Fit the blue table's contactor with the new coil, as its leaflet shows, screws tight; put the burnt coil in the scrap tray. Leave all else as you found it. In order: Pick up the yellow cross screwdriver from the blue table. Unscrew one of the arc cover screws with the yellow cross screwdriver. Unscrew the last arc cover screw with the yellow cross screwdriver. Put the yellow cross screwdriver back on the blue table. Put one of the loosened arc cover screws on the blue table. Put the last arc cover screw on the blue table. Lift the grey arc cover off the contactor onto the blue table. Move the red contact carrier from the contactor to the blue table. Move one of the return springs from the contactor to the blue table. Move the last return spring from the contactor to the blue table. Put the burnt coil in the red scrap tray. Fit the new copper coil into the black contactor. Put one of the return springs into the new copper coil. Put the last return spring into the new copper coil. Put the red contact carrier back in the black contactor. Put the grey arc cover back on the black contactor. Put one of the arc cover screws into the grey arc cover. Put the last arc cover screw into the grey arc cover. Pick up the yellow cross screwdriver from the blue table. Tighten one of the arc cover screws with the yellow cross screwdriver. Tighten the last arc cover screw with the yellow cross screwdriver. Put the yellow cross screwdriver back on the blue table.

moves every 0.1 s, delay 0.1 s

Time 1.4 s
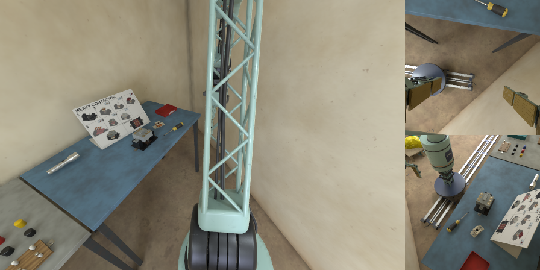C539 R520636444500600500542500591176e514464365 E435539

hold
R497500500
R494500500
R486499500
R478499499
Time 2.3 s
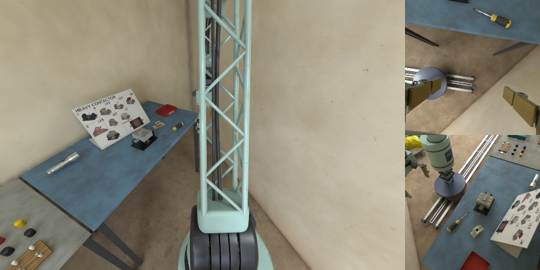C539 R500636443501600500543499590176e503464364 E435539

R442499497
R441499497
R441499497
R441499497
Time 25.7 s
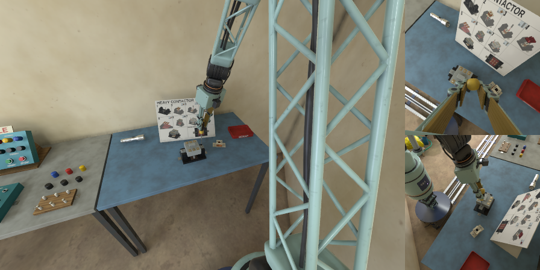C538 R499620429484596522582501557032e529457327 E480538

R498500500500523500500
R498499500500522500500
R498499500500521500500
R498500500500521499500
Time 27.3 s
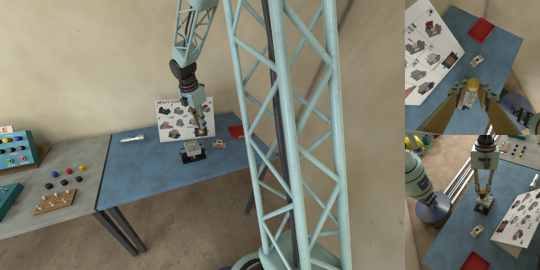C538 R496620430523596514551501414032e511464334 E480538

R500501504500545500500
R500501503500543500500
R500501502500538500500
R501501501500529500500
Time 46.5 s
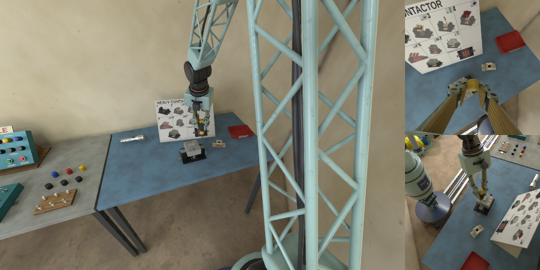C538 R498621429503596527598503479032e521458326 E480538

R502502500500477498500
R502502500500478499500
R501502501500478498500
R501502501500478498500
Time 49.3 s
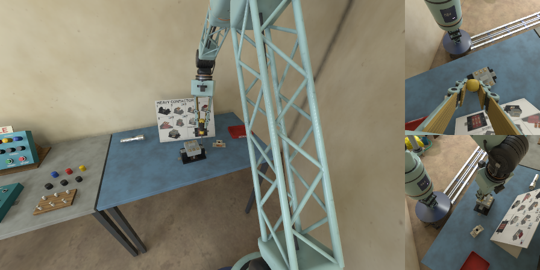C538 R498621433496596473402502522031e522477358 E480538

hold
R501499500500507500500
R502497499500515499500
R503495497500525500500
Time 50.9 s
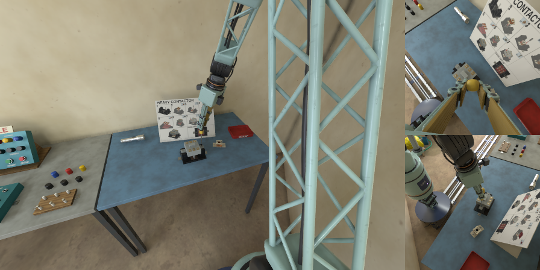C538 R499620429478596516567503574031e531459331 E480538

R498499499500528500500
R499499500500526499500
R499500500500525499500
R499500499500524500500
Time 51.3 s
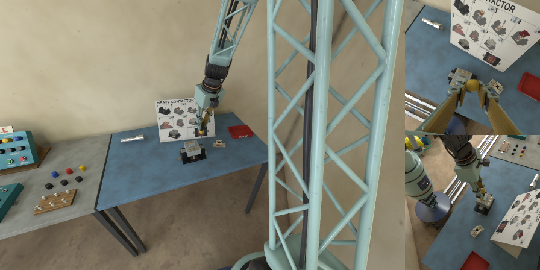C538 R498620429486596523589503546031e528457326 E480538

R499499500500523500500
R499499500500522499500
R498500500500522499500
R498500500500522500500
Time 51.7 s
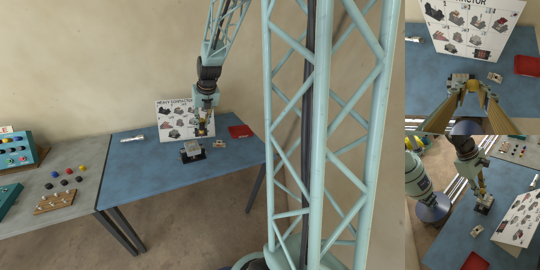C538 R498620429494596526599503513031e524457325 E480538

R499500500500523500500
R499500501500523500500
R498500501500524499500
R499500501500525499500
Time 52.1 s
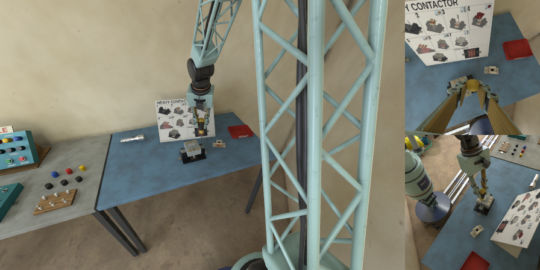C538 R497620429504596526597503477031e521457325 E480538

R498500501500526500500
R498500501500528500500
R498500501500530499500
R498500503500533499500
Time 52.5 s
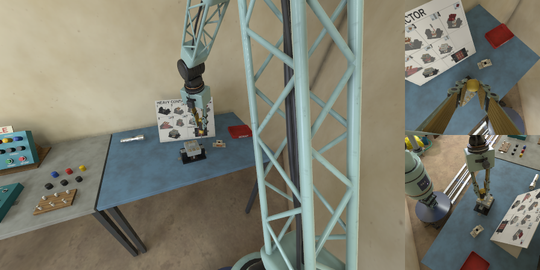C538 R496620430514596522579503439031e516460328 E480538

R499500503500536500500
R500501503500538500500
R500500502500541499500
R500500502500542499500
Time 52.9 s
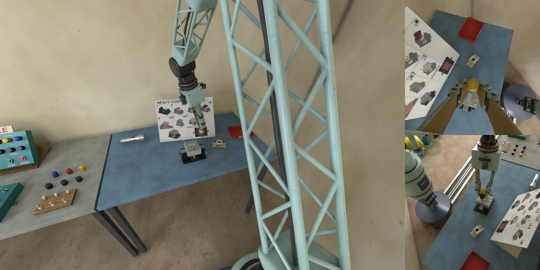C538 R496619431524596511531503405031e510465336 E480538

R500501502500540500500
R501501501500537500500
R501502500500528500500
R500503500500518500500
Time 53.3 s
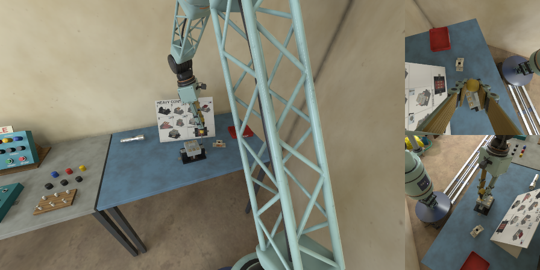C538 R497620431527596496477503403031e509470344 E480538

R500503499500509500500
R500504498500501500500
R499503498500493500500
R499502497500486500500
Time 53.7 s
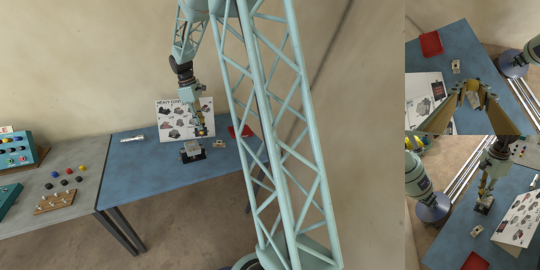C538 R496621431527596495474503404031e508471345 E480538

R500502497500476500500
R501502496499466500500
R502502497499460501500
R503502498498458500500
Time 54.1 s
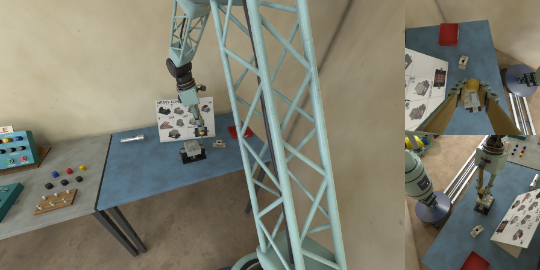C538 R497621430526596510522505403031e510465337 E480538

R503502499497459500500
R503502500497462499500
R503502500498464499500
R502502500499466498500
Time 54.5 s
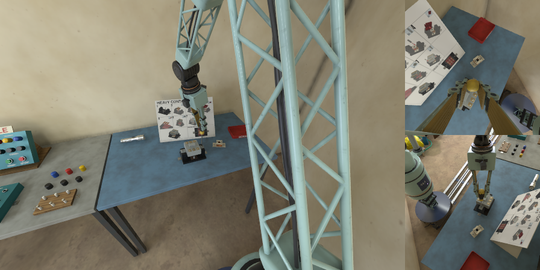C538 R497621429515596522573504432031e515460329 E480538

R501502500499469498500
R502502501499471498500
R502502500499473499500
R502502500499475499500
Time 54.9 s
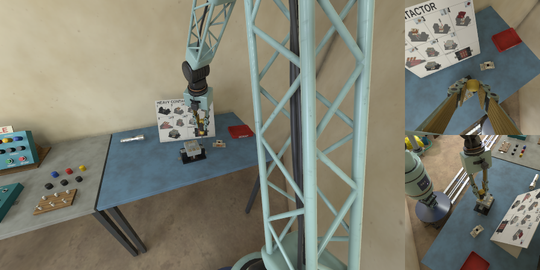C538 R498621429504596527596504472031e520458326 E480538

R501502501499477498500
R501502501500478498500
R501502501500478498500
R502502501500478499500
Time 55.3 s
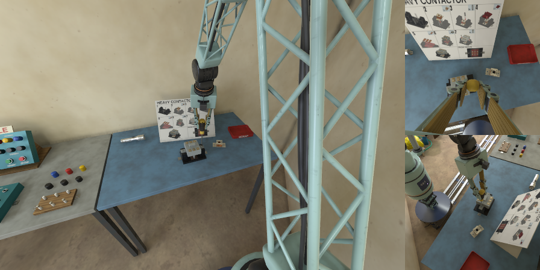C538 R498621429493596526599504512031e524457326 E480538

R501502501500478499500
R501502501501478498500
R501502501501478498500
R501502501501478499500
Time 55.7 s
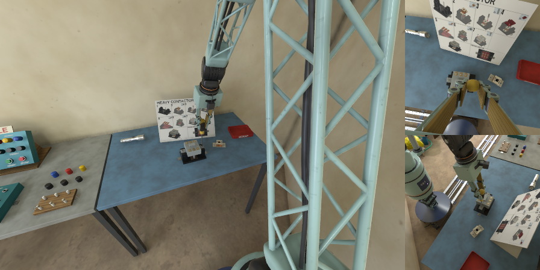C538 R499621430485596523589503545031e528457327 E480538

R501502502500477499500
R501502502501476499500
R501502502501474499500
R501502502501472499500
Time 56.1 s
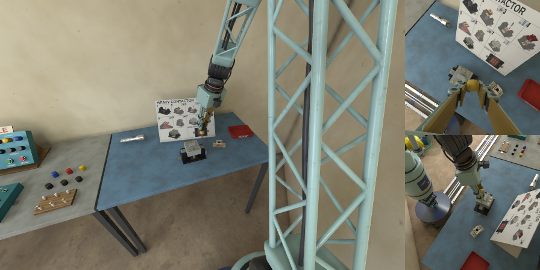C538 R500621430478596516569504572031e531459331 E480538

R500502503501469498500
R500502503502466499500
R500502503502464499500
R499502503502461500500
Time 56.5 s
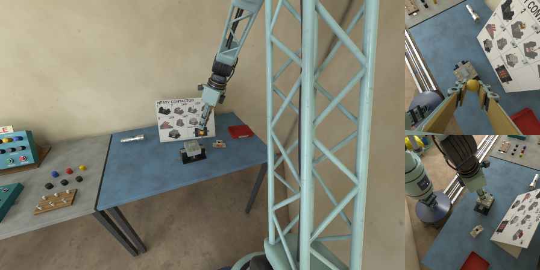C538 R500621431473596503525504597031e533463339 E480538

R498502503502458500500
R497502503503455500500
R496502502503453500500
R496502502502451501500
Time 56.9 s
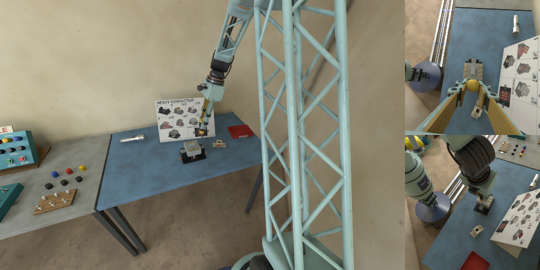C538 R499621432477596485458504590031e530470350 E480538

R496502501502449501500
R497502500502453501500
R497502499502460501500
R499502499501470502500
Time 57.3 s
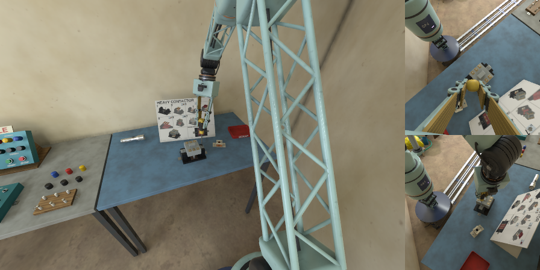C538 R498621433493596474409504541031e523476357 E480538

R501502500500480502500
R501502500501489502500
hold
R500502500
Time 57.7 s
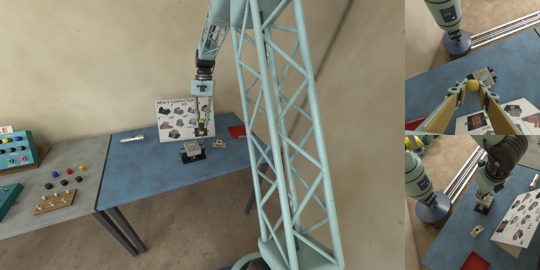C538 R498621433496596473402502522031e522477357 E480538

hold
R500502500500501500500
R500500500500506500500
R501497499500513500500
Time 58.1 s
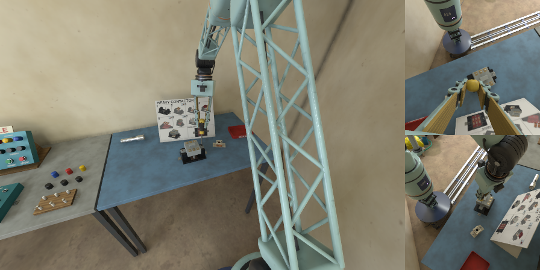C538 R498621432495596474403502525031e522476357 E480538

R503496498500523500500
R503495497500532500500
R502497497500541500500
R501498497500548500500
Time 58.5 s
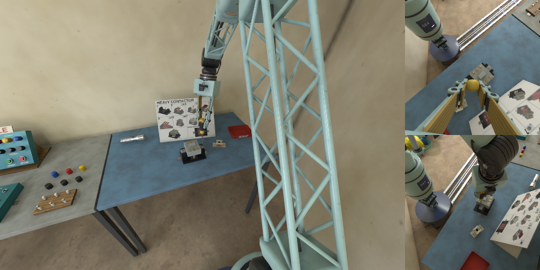C538 R499620431485596479426503567031e527472352 E480538

R501499497500550501500
R500499497501549501500
R500498498501547500500
R499498498500544499500
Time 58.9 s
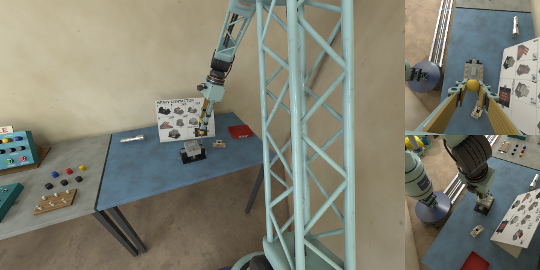C538 R499620430473596496492502600031e532465342 E480538

R499499498500541499500
R498499499500538500500
R499499499500536500500
R499499499500533499500
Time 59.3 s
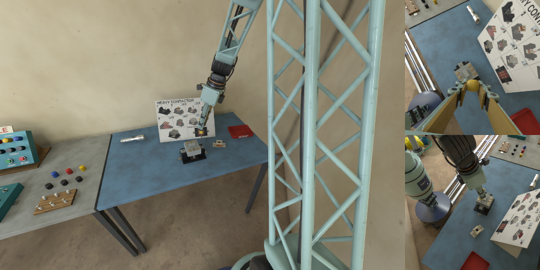C538 R499620430475596511550503586031e532460333 E480538

R499500499500530499500
R499500500500528499500
R499499500500527500500
R498499499500526500500
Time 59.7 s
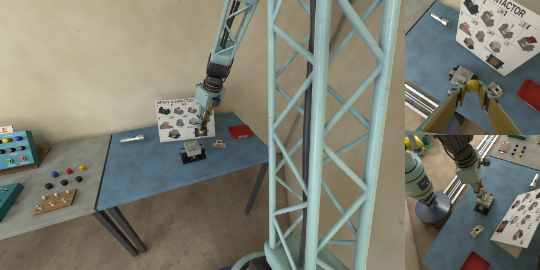C538 R498620429483596520583503556031e529457327 E480538

R498499500500524499500
R499500500500523499500
R499500500500523500500
R499500500500523500500
